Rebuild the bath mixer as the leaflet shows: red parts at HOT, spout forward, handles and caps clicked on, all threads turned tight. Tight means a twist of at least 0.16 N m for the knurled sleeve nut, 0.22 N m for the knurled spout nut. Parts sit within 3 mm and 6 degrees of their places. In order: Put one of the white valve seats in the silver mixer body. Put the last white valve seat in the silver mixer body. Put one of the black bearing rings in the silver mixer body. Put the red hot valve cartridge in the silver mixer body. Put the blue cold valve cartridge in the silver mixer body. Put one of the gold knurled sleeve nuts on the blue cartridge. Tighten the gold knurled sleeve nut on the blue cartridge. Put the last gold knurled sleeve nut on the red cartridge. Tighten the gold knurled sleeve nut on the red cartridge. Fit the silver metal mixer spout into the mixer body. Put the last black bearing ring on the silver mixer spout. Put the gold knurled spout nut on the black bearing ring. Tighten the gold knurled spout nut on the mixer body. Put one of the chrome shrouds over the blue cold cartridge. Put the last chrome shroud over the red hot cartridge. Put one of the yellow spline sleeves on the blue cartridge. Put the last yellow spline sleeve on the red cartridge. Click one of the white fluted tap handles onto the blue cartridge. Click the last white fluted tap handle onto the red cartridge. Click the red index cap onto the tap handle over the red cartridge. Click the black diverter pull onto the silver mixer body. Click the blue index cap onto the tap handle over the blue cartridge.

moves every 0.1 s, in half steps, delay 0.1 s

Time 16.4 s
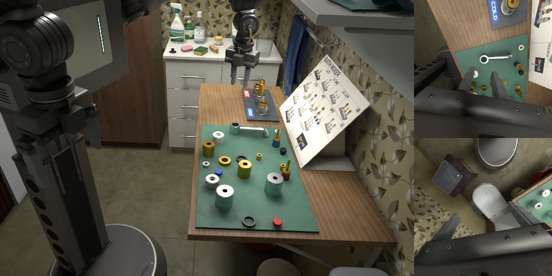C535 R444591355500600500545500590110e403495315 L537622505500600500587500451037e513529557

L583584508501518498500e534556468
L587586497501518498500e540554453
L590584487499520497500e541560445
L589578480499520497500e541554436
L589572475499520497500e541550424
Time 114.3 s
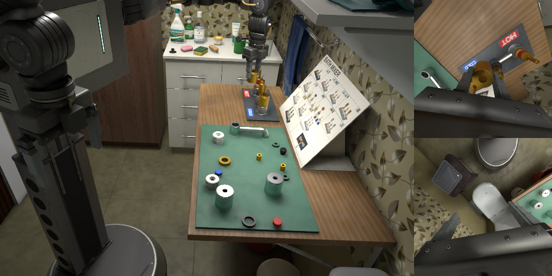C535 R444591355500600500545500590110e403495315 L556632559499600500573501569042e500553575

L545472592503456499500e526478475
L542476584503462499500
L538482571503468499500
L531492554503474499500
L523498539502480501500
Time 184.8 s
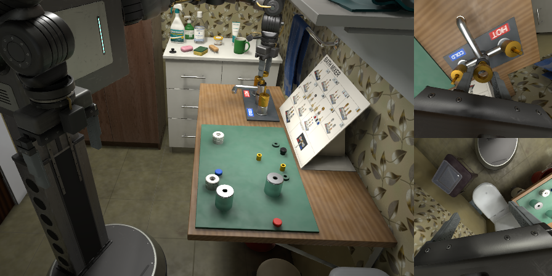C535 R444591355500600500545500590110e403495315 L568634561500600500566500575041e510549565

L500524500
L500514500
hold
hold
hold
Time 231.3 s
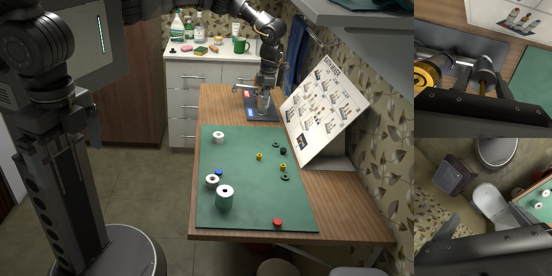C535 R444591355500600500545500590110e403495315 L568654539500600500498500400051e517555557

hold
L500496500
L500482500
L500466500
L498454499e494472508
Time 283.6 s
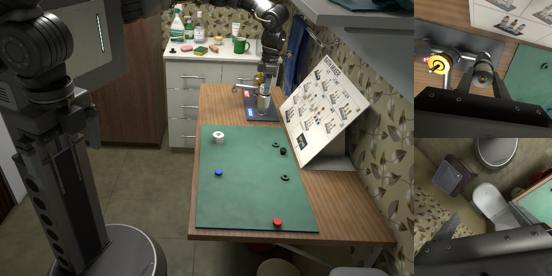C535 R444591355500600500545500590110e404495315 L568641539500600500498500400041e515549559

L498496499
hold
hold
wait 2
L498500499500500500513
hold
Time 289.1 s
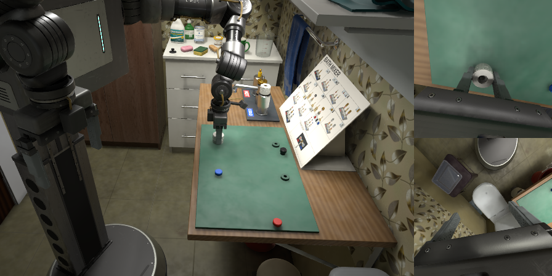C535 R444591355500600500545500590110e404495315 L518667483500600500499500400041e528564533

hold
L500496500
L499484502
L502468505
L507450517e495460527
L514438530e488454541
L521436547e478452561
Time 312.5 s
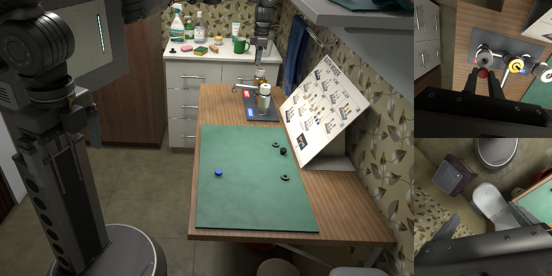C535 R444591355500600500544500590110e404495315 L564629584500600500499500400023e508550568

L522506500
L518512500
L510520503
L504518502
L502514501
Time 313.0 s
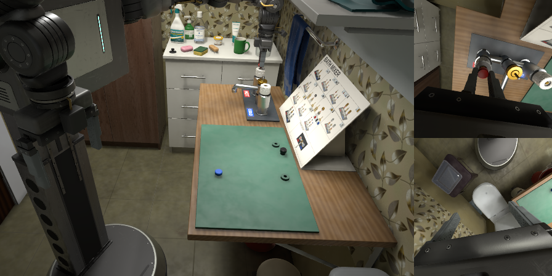C535 R444591355500600500544500590110e404495315 L569632584499600500499500400023e514550561

L500508500
hold
hold
hold
hold
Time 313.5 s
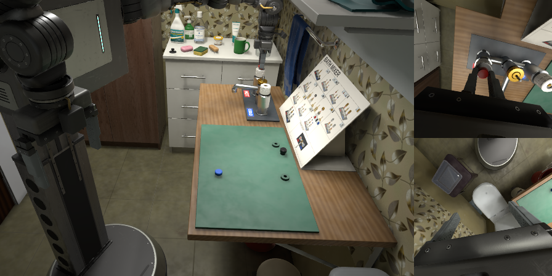C535 R444591355500600500544500590110e404495315 L569633584500600501499501400023e514551561

hold
L498500499
L498496499
hold
hold
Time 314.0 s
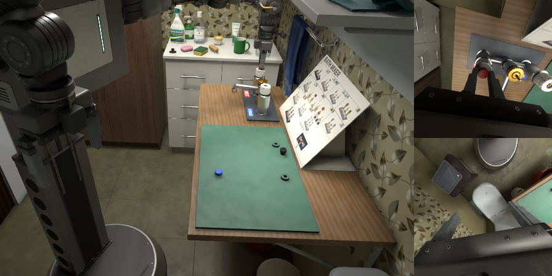C535 R444591355500600500544500590110e404495315 L569633584500600500499500400023e514551561

hold
L499502497
L501506498
L500508500
hold
hold
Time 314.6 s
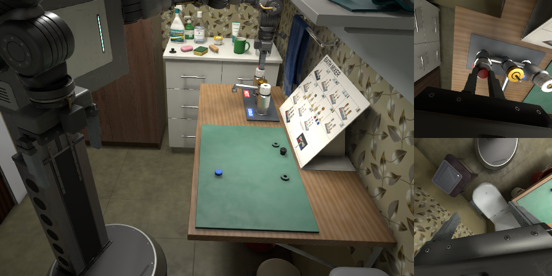C535 R444591355500600500544500590110e404495315 L569634584500600500499500400023e514551561

hold
hold
hold
L500506500
L500510500
L500512500
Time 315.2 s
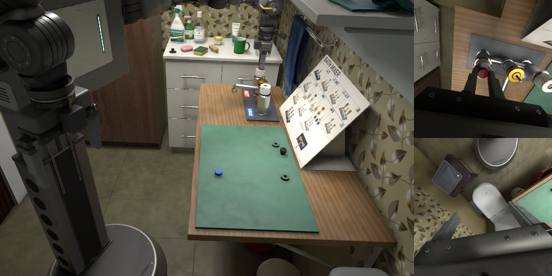C535 R444591355500600500544500590110e404495315 L569634584500600500499500400023e514551561

L500514500
L502516501
L502512501
L502508501
L502502501
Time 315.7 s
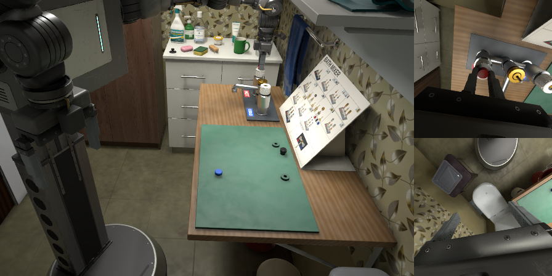C535 R443591355500600500544500590110e404495315 L569635584500600501499501400023e514552561

L502498501498502499500
L500494500
L500492500
hold
hold
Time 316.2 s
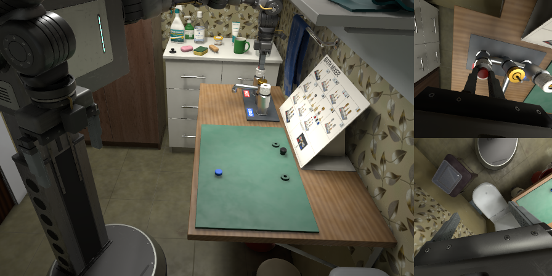C535 R444591355500600500544500590110e404495315 L569635584500600500498500400023e513551562

L498496499
L498498499500500500514
hold
L500500500
hold
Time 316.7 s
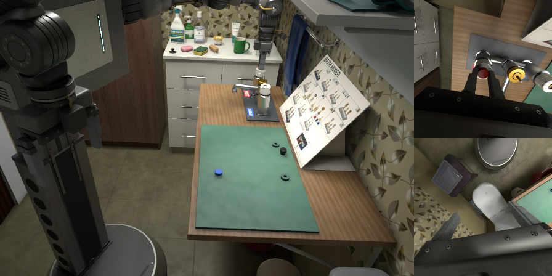C535 R444591355500600500544500590110e404495315 L569635584500600500498500400026e514551561

L501498498
L501484494
L504470484
L508466466
L514468446
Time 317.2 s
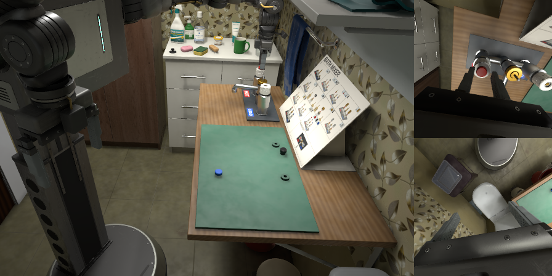C535 R444591355500600500544500590110e404495315 L569632583500600500498500400037e513550561

L518480424
L523492406
L525504394
L523512388500500500500
L522520386
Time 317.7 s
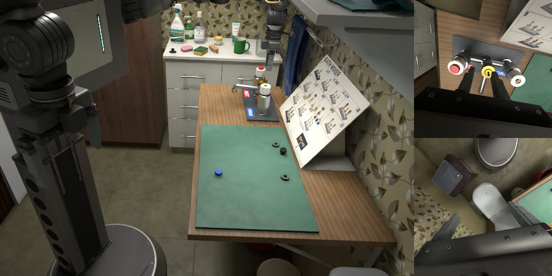C535 R444591355500600500544500590110e404495315 L574628564500600500498500400037e515547559

L519524387
L517526387e529502452
L514528388e528502454
L512528387e529510452
L510530388
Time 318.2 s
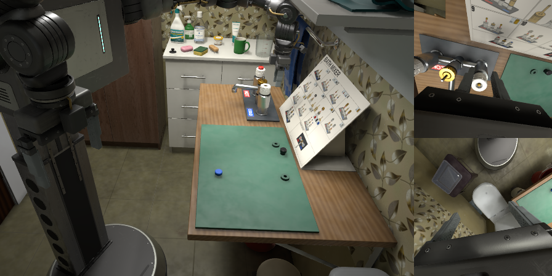C535 R444591355500600500544500590110e403495315 L579634536500600500498500400037e522548548

L505532388
L502532389
L501532388
L496532388
L493534386
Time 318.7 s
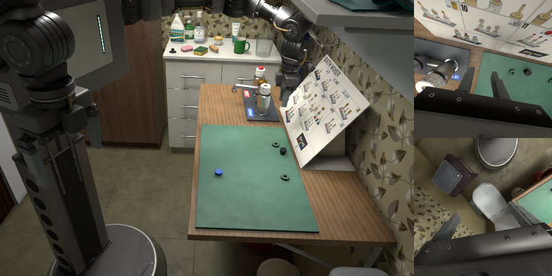C535 R444591355500600500544500590110e403495315 L580642508500600500498500400037e529553533

L491532390
L487534393
L485534396
L486532408
L488530422
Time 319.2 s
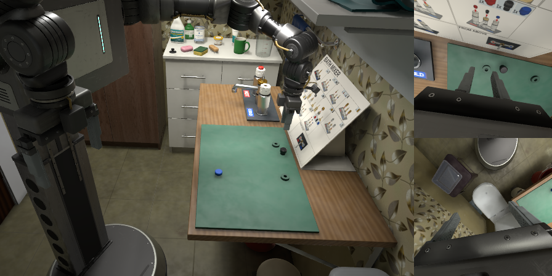C535 R444591355500600500544500590110e403495315 L578650481500600500498500400037e533559515

L491526442
L494522459
L497512476
L499506488
hold
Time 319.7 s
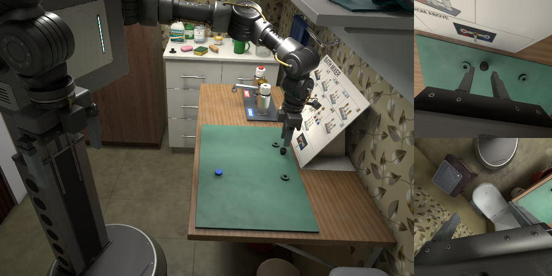C535 R444591355500600500544500590110e403495315 L576656467500600500498500400037e534563504

hold
L498500499
hold
L500500500
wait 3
L500516500
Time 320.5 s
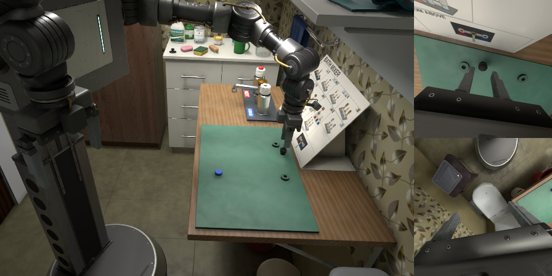C535 R444591355500600500544500590110e403495315 L576656467500600500498500400037e533564503

L502530501
L502542501
L502540501
L500534500
L500522500
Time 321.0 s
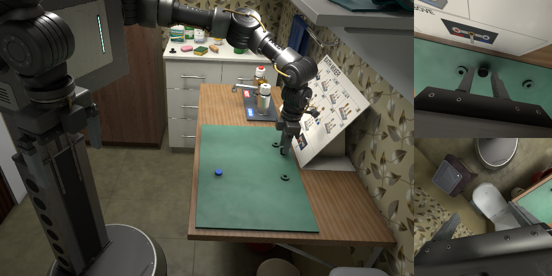C535 R444591355500600500544500590110e403495315 L577664467500600500498500400037e533568501

hold
hold
hold
L500500500500498500477
hold
L500500500500500500500
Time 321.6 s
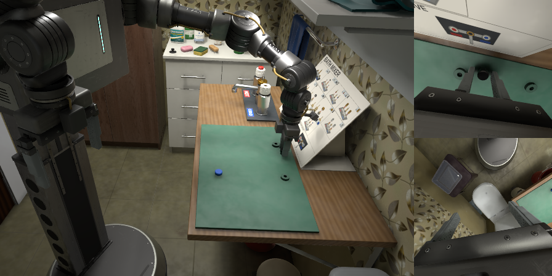C535 R444591355500600500544500590110e403495315 L577666467500600500498500400035e533570500

hold
hold
hold
L499490502
L500474504
L500456518
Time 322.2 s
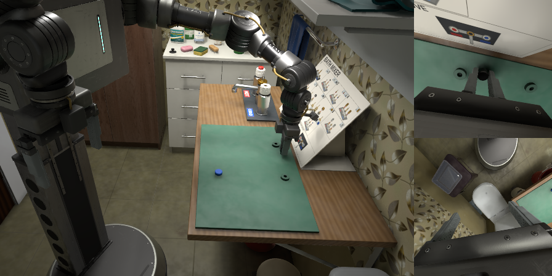C535 R444591355500600500544500590110e403495315 L576666467500600500498500400023e533570500

L499442538e504454549
L502438562
L504444585
L508452603
L512458609
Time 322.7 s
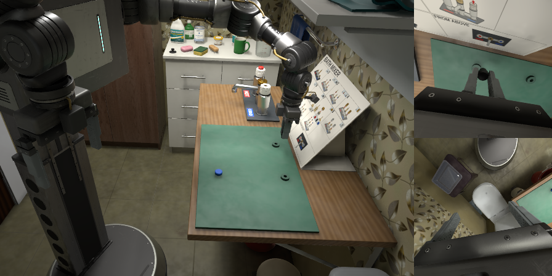C535 R444591355500600500544500590110e404495315 L577653478500600500498500400023e533560513

L514464615
L514468615
L514468615
L511468615
L508468616
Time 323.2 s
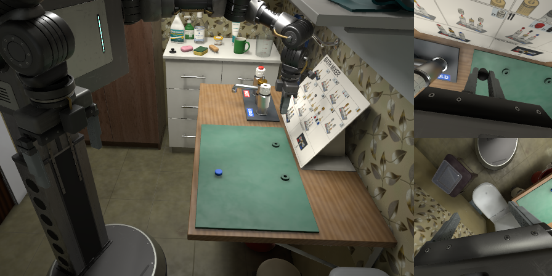C535 R444591355500600500544500590110e404495315 L580644506500600500498500400023e529554532

L504466616
L500464614
L492462613
L482462610
L473460607
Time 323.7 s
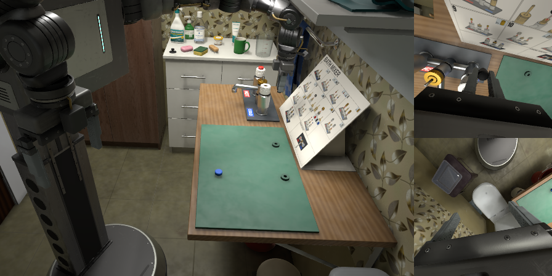C535 R444591355500600500544500590110e404495315 L581636534500600500498500400023e523550546

L464466598
L458476584
L458486566e459490553
L465492547
L476498530
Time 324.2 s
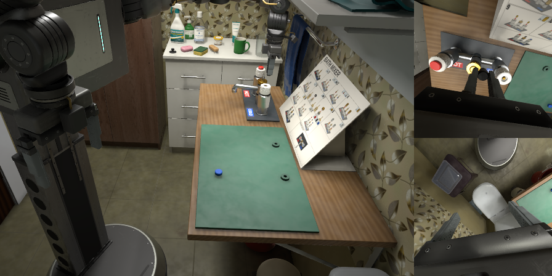C535 R444591355500600500544500590110e404495315 L572628557500600500498500400023e513547561

L485500517
hold
L499500502
hold
hold
hold
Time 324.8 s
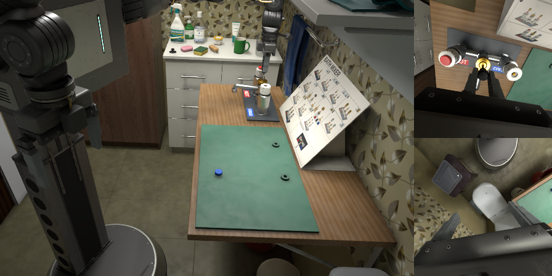C535 R444591355500600500544500590110e404495315 L568628561500600500498500400023e510547565

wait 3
L498508499
L498516499
L497520501
L499516502
L500508500
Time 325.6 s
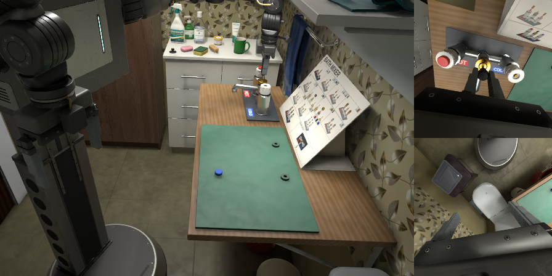C535 R444591355500600500544500590110e404495315 L568631561500600500498500400023e510548565

hold
hold
hold
L500506500
L500512500
L500518500
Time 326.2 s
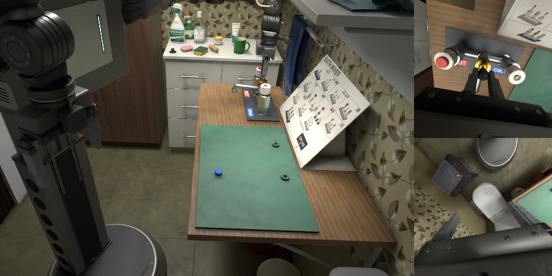C535 R444591355500600500544500590110e404495315 L568633561500600500498500400023e510548565

L500518500
L500516500
L500522500
hold
hold
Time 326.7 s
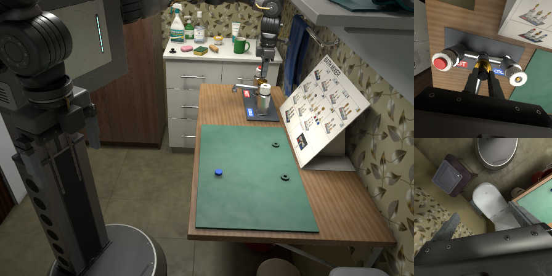C535 R443591355500600500544500590110e404495315 L568634561501600500498500400023e510549565

L497514501
L497506501
L497500501
L498494499
hold
hold
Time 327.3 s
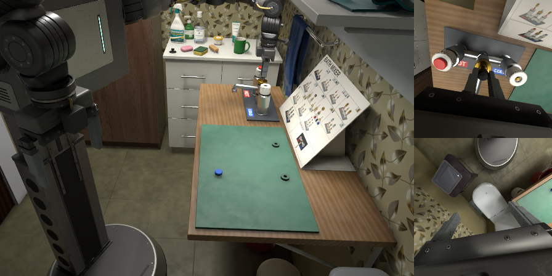C535 R444591355500600500545500590110e403495315 L568634561500600500498500400023e510549565

hold
L498496499
L498498499500500500513
hold
L498500499
L500500500
L500498500
